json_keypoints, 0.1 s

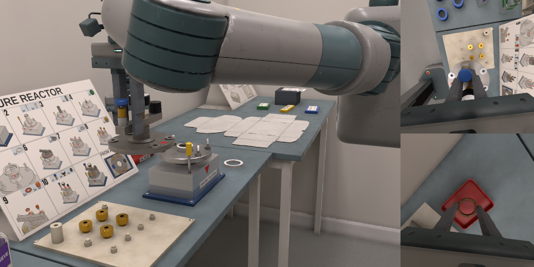R 753 24 44, 0 0 -100, -79 -62 0, 56. L 486 393 217, 0 0 -100, 100 0 0, 22. Base. Camera 42 1028 414, 40 -88 -27, -91 -41 -2
{"right": {"points": [752.4, 24.7, 164.2, 782.6, 47.7, 44.2, 723.0, 1.0, 44.1]}, "left": {"points": [485.5, 392.7, 336.9, 506.6, 392.9, 217.0, 464.9, 392.8, 216.9]}, "base": [0.0, 0.0, 0.000]}

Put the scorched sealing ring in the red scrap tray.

{"right": {"points": [751.8, 24.9, 164.7, 778.0, 44.8, 44.7, 726.4, 4.2, 44.7]}, "left": {"points": [485.1, 393.8, 340.9, 495.5, 392.4, 220.9, 475.2, 392.3, 220.9]}}
